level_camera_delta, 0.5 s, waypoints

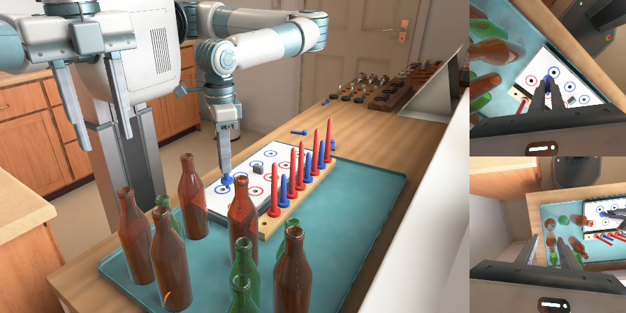R -202 185 436, 0 100 0, 79 0 61, 50. L -43 385 681, 0 100 -1, -23 1 97, 13. Base. Camera 498, -2 47 88, 100 5 0

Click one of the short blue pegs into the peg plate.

R500500500 L486504519501500501487 B500500500
